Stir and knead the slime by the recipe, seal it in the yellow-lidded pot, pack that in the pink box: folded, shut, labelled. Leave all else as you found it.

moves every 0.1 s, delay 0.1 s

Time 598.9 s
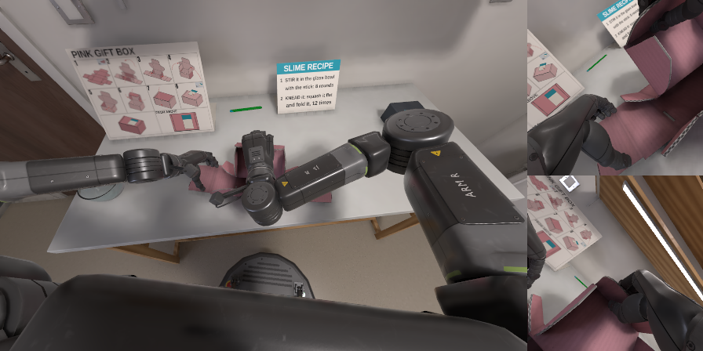C558 R490601332506571571480431570000t517547622i522561626m501555626r487552621l472550609e565565304 L450628326520598497473503404081t511504623i521408626m506409624r488407621l473405607e367554269 E506554

R495510494 Lt504492501
Li500501499
Lt505491502i500501500
hold
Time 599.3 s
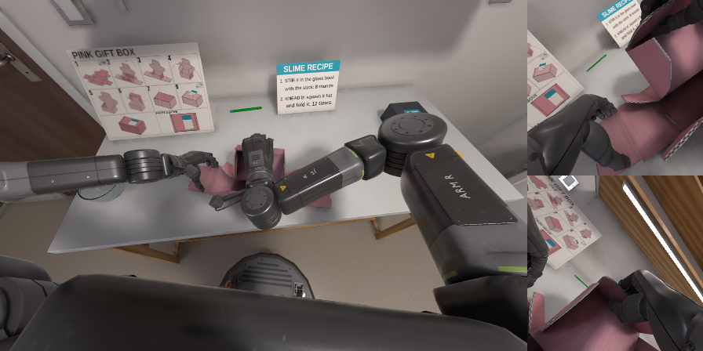C558 R490601332507570571481431570000t517547622i522561627m501556627r487552621l472550609e564565304 L450628326520598497473503404080t510504623i521409625m506409624r488407621l473405607e367555270 E506554

Lt505492501
Lt505493501
Lt505492501
hold
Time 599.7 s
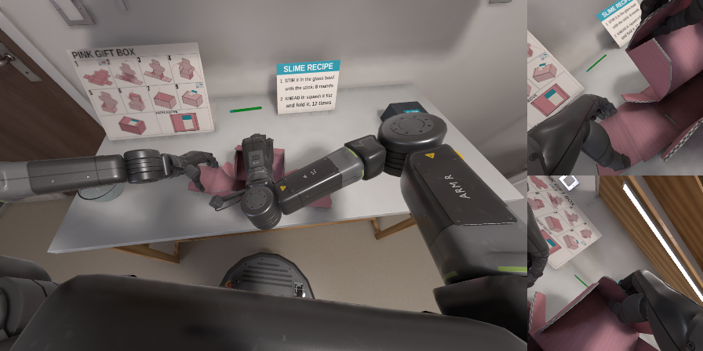C558 R490602332507570571481431570000t517547622i522561627m501556627r487552621l472550609e564565304 L450628326520598497473503404080t510504623i521409626m506409624r488407621l473405607e367555270 E506554

Lt505493501
Lt505494501i500499499
hold
Li500499500
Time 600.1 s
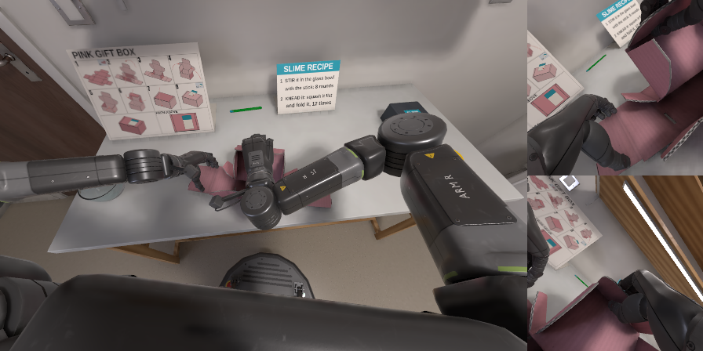C558 R490602332507570571481431570000t517547622i522561627m501556627r487552621l472550609e564565304 L450628326520598497473503404080t511504623i521408625m506409624r488407621l473405607e367555270 E506554

hold
Lt504495501
hold
hold
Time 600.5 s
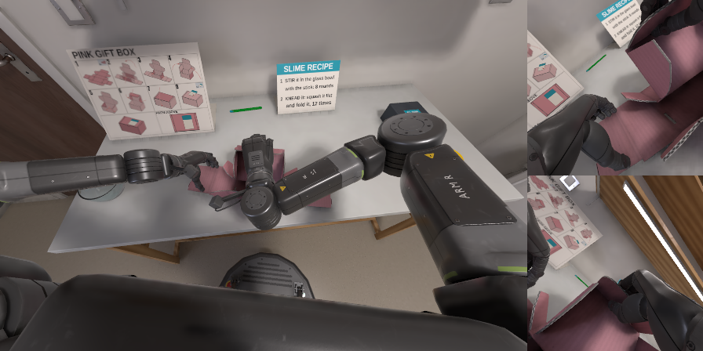C558 R490602332507570571481431570000t517547622i522561627m501556627r487552621l472550609e564565304 L450628326520598497473503404081t510504623i521407626m506409624r488407621l473405607e367555270 E506554

hold
hold
hold
hold
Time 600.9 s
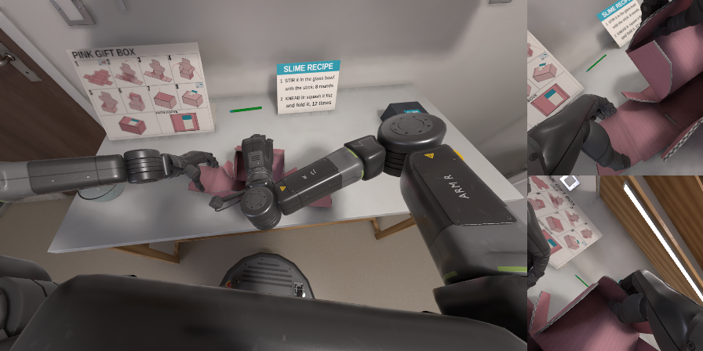C558 R490602332507570571481431570000t517547622i522561627m501555626r487552621l472550609e564565304 L450628326520598497473503404081t510504623i521408626m506409624r488407621l473405607e367555270 E506554

hold
hold
hold
hold
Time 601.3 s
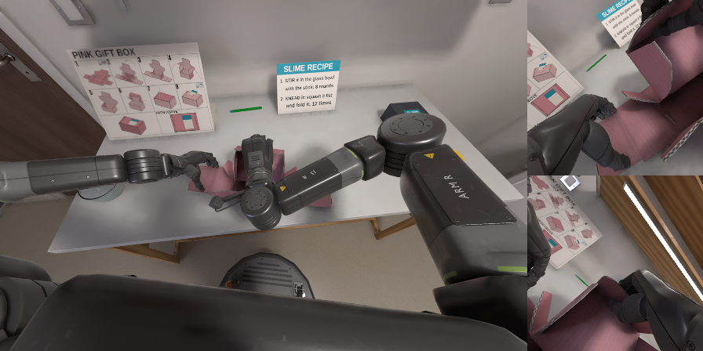C558 R490602332506570571481431570000t517547622i522561627m501555626r487552621l472550609e564566304 L450628326520598497473503404081t510504623i521408626m506409624r488407621l473405607e367555270 E506554

R495506497
hold
hold
hold
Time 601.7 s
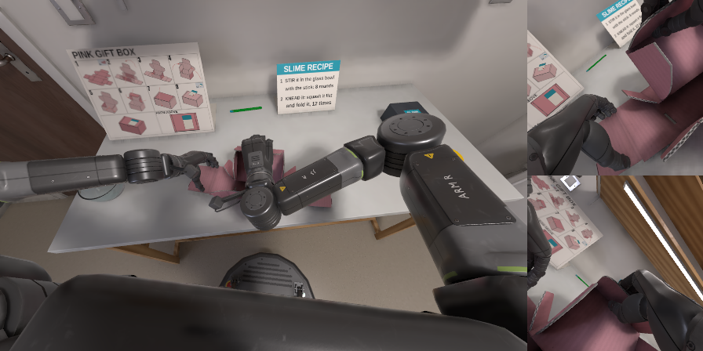C558 R490602331506571571481431570000t517547622i522561626m501555626r487552621l472550609e564566304 L450628326520598497473503404081t510504623i521408626m506409624r488407621l473405607e367555270 E506554

hold
R496506497498499500500
hold
R495505498
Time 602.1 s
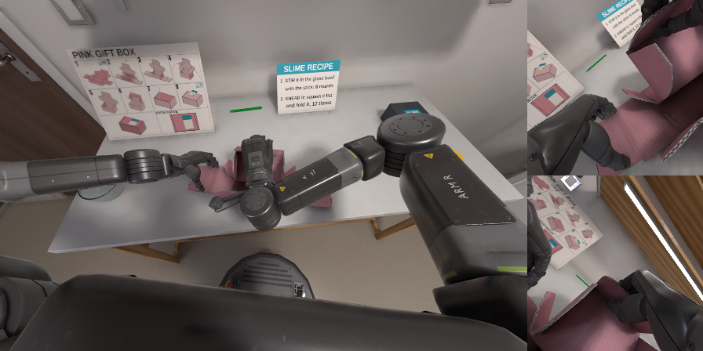C558 R490602331507571571481432570000t517547622i522560626m501555626r487552621l472550609e564566304 L450628326520598497473503404081t510504623i521408626m506409624r488407621l473405607e367555270 E506554

hold
hold
hold
R496496492499500500500
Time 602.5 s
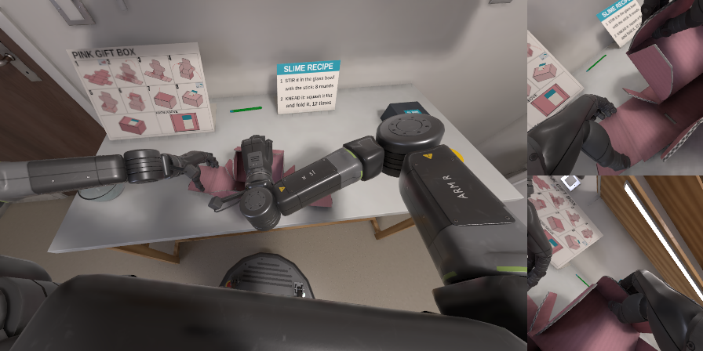C558 R489602331507571570481432570000t517547622i522560626m501555626r487552621l472550609e564566304 L450628326520598497473503404081t510504623i521408626m506409624r488407621l473405607e367555270 E506554

R495487487500502500500
R495483487500502499500
R493485488500501500500e493517497
R495486492501501500500e502555485
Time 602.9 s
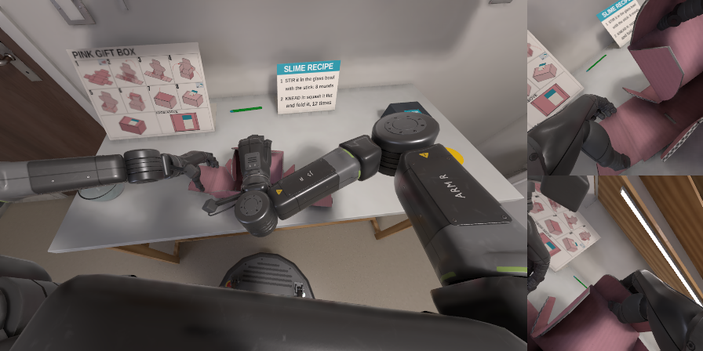C558 R489596327509570571482431570000t518546622i522559626m502554626r487552621l472550609e561567304 L450628326520598497473503404081t511504623i521408626m506409624r488407621l473405607e368555270 E506554

R502485505501502500500e508557482 Lt504495501
R507484520500502500500e511525490
R506488532495501501500t502527484i497480492m503489495
R505496537490500502500
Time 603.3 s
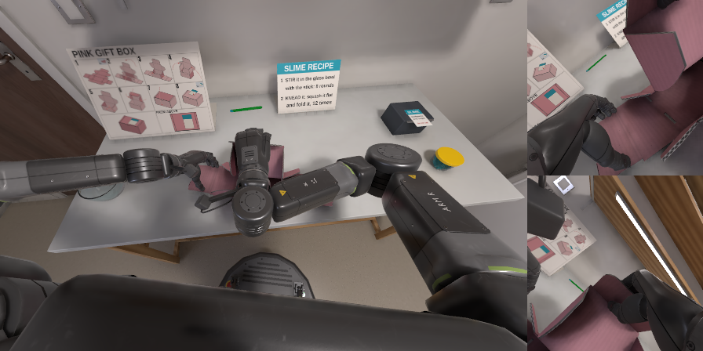C558 R489589329510570571483431571000t518546622i522559626m502554626r487552621l472550609e565580300 L450628326520598497473503404081t511504623i521408626m506408624r488407621l473405607e367554270 E506554

R506502538487500502500e514492500
R506503539486500502500e512487502
R506507539485500503500e509490502
R506513539483500503500e506496501
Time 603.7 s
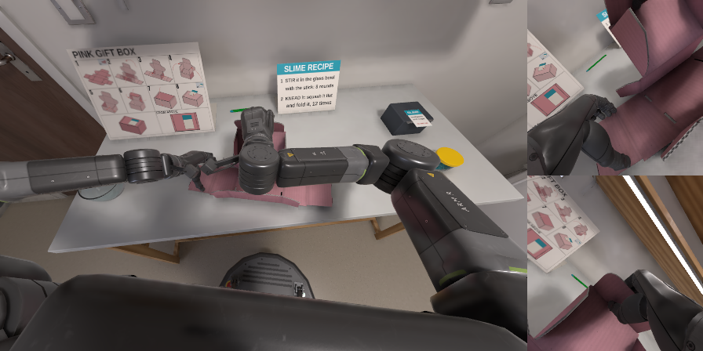C558 R491591344508582556484446582000t518546622i518558626m504554627r487552621l472550609e570576300 L450628326520598497473503404081t511504623i521408626m506409624r488407621l473405607e367555270 E506554

R506517539481501503500e502498500
R505516537482501503500t501527485r501496498l502499500e498497501
R503511525488500503500
hold
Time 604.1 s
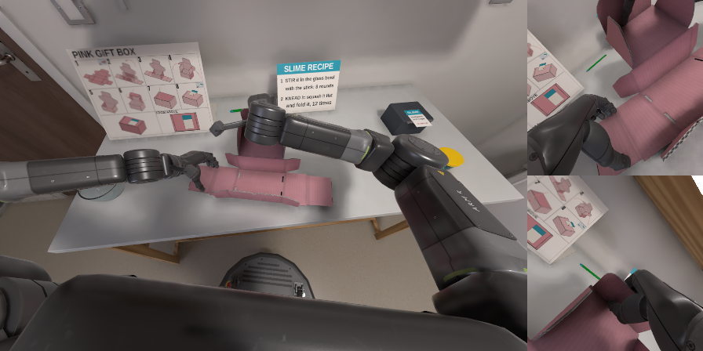C558 R493597358505594533486468594000t518546622i518558626m504554627r488552621l473550609e570575300 L450628326520598497473503404081t511504623i521408626m506409624r488407621l473405607e367555270 E506554

hold
R501500501 Lm498498501
Rl499499499
hold
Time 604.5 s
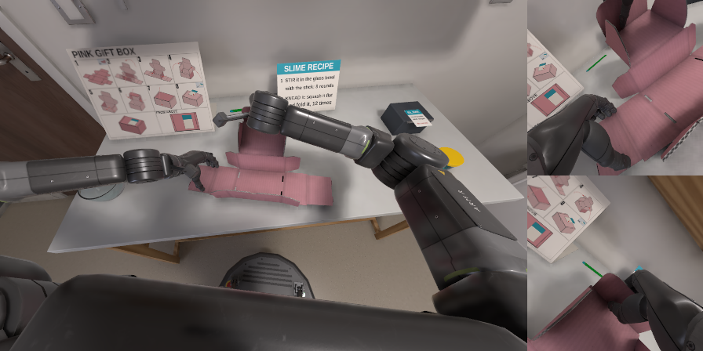C558 R493597359504595532486469594000t518546622i518558626m504554627r488552621l473550609e570575300 L450628326520598497473503404081t511504623i521408626m506409624r488407621l473405607e367554270 E506554

R500501503500501500500
R500502504
R500502504
hold
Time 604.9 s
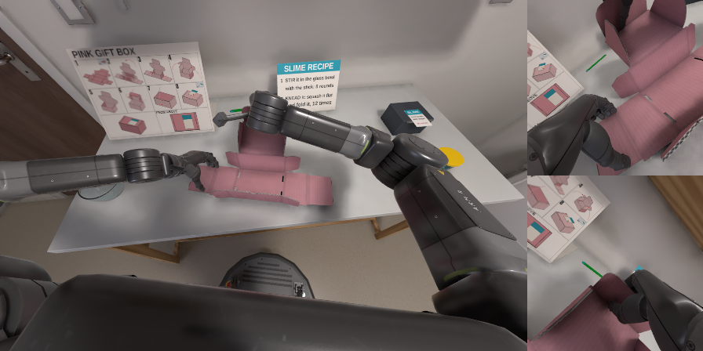C558 R493598359504595532486469594000t518546622i518558626m504554627r488552621l472550609e570575300 L450628326520598497473503404081t511504623i521408626m506409624r488407621l473405607e367554270 E506554

hold
Rt500524487i502482492m501491495r500497499
Rt500510496i501493498m500496499r500499500
Rt500499500i499500500m500501500r500501500l500501500
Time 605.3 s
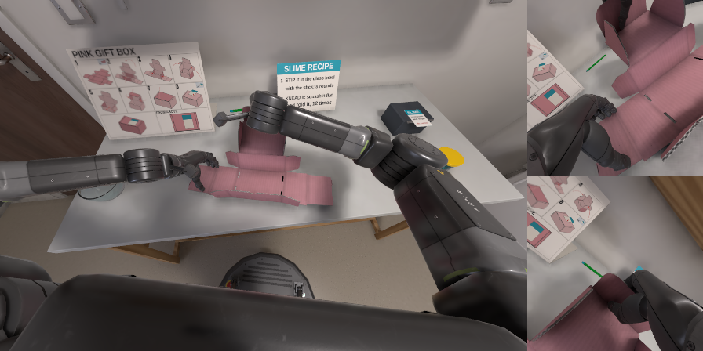C558 R493598360505595532487469594000t518546622i520558626m504554627r487552621l472550609e570575300 L450628326520598497473503404081t511504623i521408626m506409624r488407621l473405607e367554270 E506554

Ri499501500
Rt500499500i499501500m500502500r500502500l499502500
Rt500498500i499502500m500502500r500503500l500503500
Rt500496500i499504499m500505499r500505500l499505500
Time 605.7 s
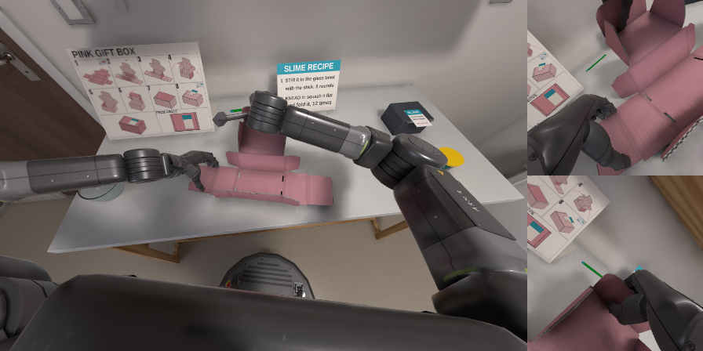C558 R493598360504595532487469594001t518543623i518560626m504557627r488554621l472552609e569575300 L450628326520598497473503404081t511504623i521408626m506409624r488407621l473405607e367554270 E506554

Rt498486501i501509499m500510499r500508499l500514500
Rt498481501i502513499m500511498r500512500l500519501
Rt498478501i502515500m501512499r500516500l501521501
Ri502509500m500512500r500512501
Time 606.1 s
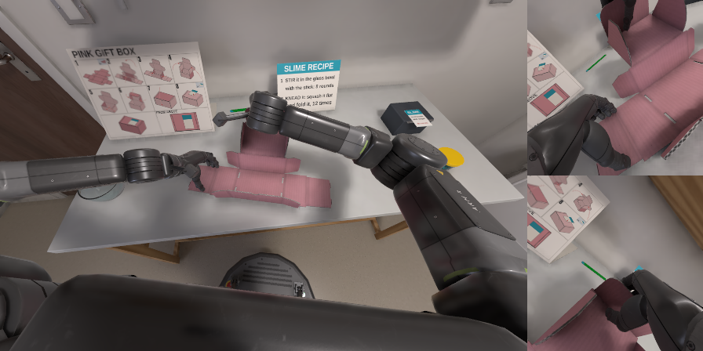C558 R493598360504595532487469594030t516525624i519573625m504568625r487567621l472571610e569575300 L450628326520598497473503404081t511504623i521408626m506409624r488407621l473405607e368554270 E506554

Rm500509500r500511500l501508500
hold
Rr500504500
hold
